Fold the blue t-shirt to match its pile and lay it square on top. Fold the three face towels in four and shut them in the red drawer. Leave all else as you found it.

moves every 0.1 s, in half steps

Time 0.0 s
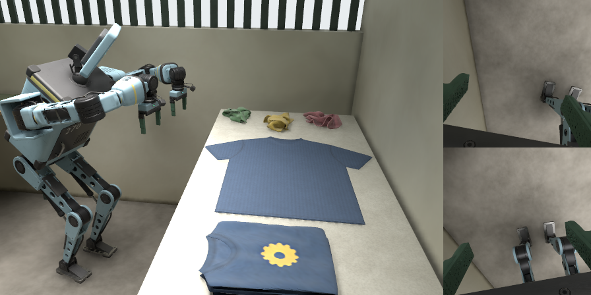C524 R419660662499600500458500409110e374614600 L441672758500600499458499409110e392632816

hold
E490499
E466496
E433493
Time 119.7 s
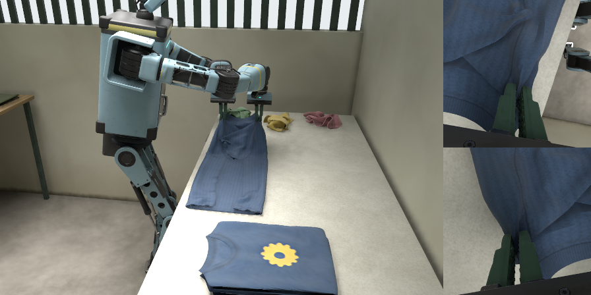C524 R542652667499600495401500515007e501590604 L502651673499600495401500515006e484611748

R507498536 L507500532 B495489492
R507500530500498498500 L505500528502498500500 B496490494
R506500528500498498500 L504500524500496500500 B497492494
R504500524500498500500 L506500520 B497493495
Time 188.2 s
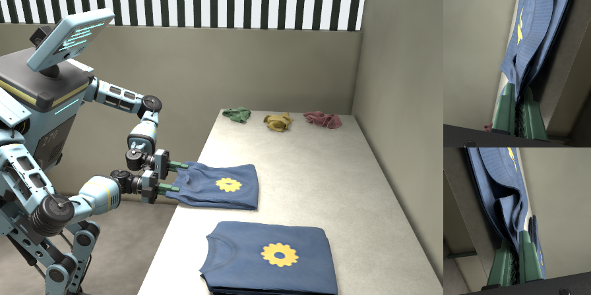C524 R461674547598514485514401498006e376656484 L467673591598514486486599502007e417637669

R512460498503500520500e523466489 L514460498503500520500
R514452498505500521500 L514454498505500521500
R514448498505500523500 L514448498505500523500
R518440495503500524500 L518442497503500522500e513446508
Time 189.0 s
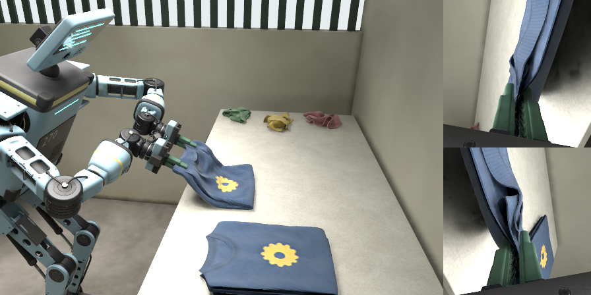C524 R469650545589545487544410493006e388639483 L475649590589545487456589506007e422616672

R526424496503500524500 L530424498503500524500e507440493
R524424497503500524500 L528424498503500524500e505442491
R522422497503502524500 L526422498505498523500
R520420497503502520500 L522422497505498520500
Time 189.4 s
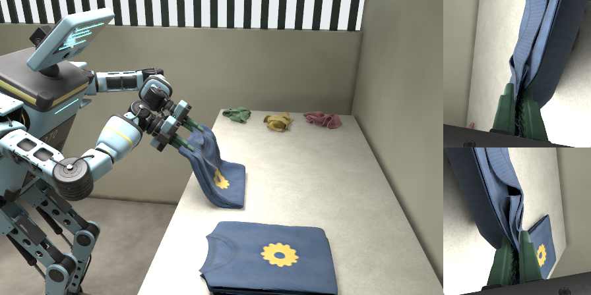C524 R473635545581558488557419492006e396626487 L480634589581558488443581508007e424603670

R518422497502500514500 L520424497502500514500
R516426496502500512500 L518426499502500512500
R516430496501500510500 L516430500501500510500
R514434498501500508500 L514436498503498508500
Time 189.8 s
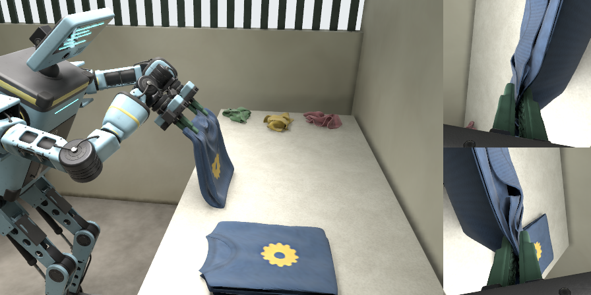C524 R477619544574567489566426490006e400615492 L484618588574567489434574509007e424594666

R512440498501500508500 L514442498503498508500
R510446499501500508500e506476511 L512446498501500508500e497462480
R508450499501500508500e508458517 L510450501501500508500
R506454499501502506500 L506456501501500506500
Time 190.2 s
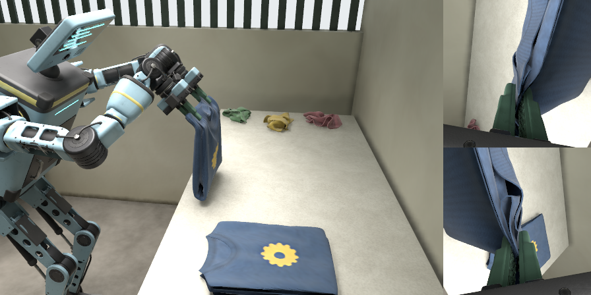C524 R480605544569572490571430490006e403606496 L487604588569572490429570510007e423586662

R506456499501502504500 L506458499501498504500
R504468499501500506500 L506466499503498506500
R504468497 L506466499
R502478500500500502500 L504480501500500502500
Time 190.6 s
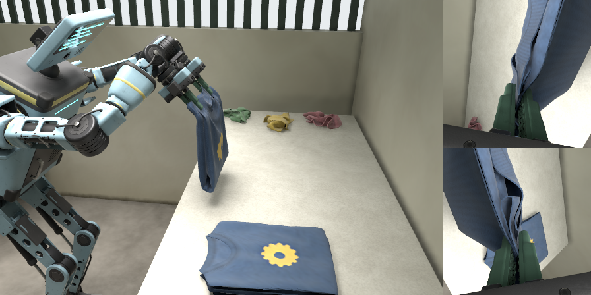C524 R481597543567574490573433489006e404599499 L489596588566574491427567510007e423582658

R500494502500500502500 L500494500
hold
hold
hold
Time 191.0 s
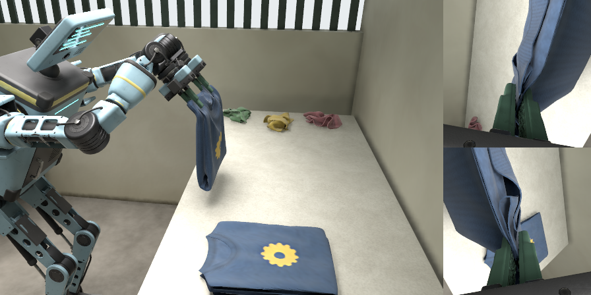C524 R481596544566574490574433489006e404599500 L489595588566574490426567510007e423581658

L500500500
hold
hold
hold
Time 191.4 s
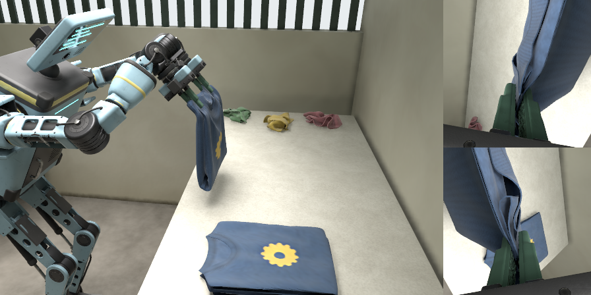C524 R481596544566574490574433489006e404599500 L489595588566574490426567510007e423581658

hold
hold
hold
hold
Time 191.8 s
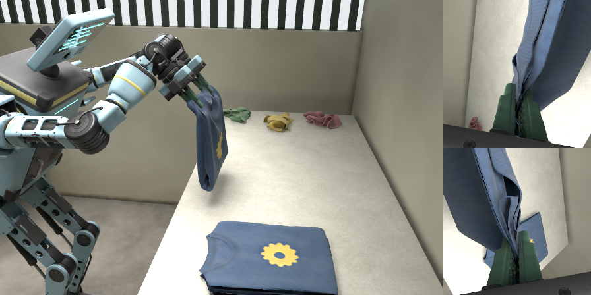C524 R481596544566574490574433489006e404599500 L489595587566574490426567510007e423581658

hold
hold
hold
hold
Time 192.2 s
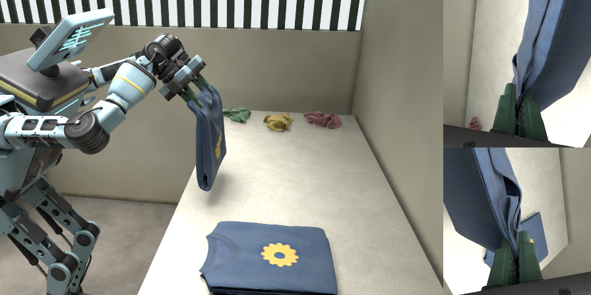C524 R481596544566574490574433489006e404599500 L489595587566574490426567510007e423581658

hold
B501499500
B503496500
B506493500
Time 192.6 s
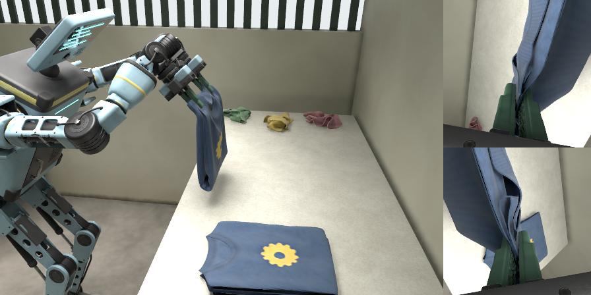C524 R482596543566574490574433489006e404599499 L489595587566574490426567510007e423581657

R501500496 B508490500
B511486500
B513483500
B516480500
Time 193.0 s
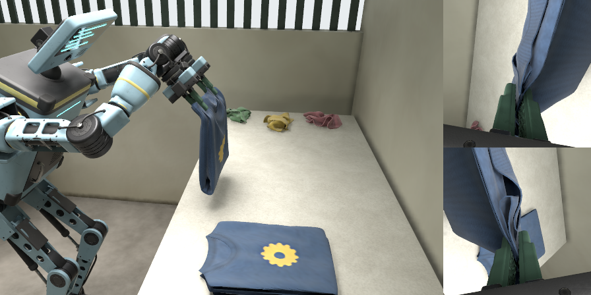C524 R485596537566574490574433489006e408598493 L493595581566574490426567510007e427581651

B518477499
B520475499
B521472500
B523470500
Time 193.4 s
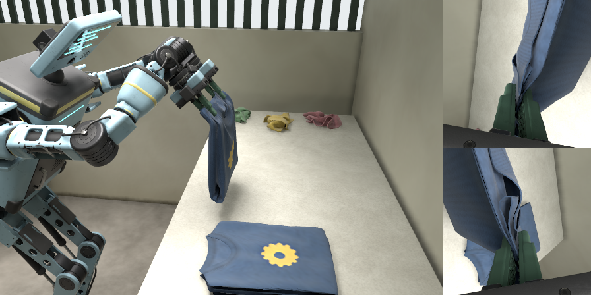C524 R492596524566574490574433489006e415598481 L500595568566574490426567510007e434581639

B525468500
B527466499
B528464499
B529463499
